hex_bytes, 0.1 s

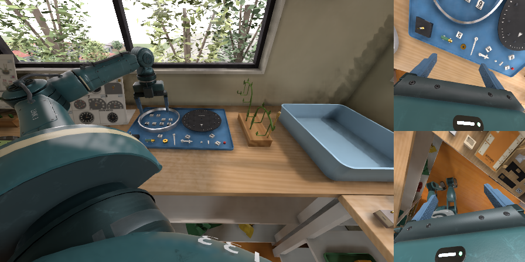R 447 85 -81, 0 100 0, 71 0 -71, 110. L -189 296 530, 0 100 1, 99 0 15, 100. Base. Head 45 38. Camera 489, 0 62 79, 100 0 0

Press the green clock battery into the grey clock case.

80080080080080080000082379B8B67F77FF5EF693800800800800800
